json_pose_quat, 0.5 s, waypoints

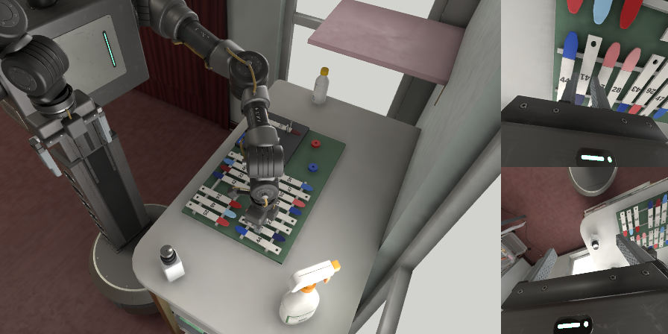R 340 -160 405, 0 0 -100, 0 100 0, 110. L 611 117 44, 0 0 -100, -16 99 0, 24. Base. Camera 908 -328 952, -39 51 -77, 78 63 2
{"right": {"position": [0.340, -0.160, 0.405], "rotation": [0.000, 0.000, -1.000, 0.000], "gripper": 0.110}, "left": {"position": [0.611, 0.117, 0.044], "rotation": [0.000, -0.082, 0.997, -0.001], "gripper": 0.024}, "base": [0.000, 0.000, 0.000]}

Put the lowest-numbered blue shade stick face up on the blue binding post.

{"right": {"position": [0.340, -0.161, 0.404]}, "left": {"position": [0.611, 0.118, 0.031]}}
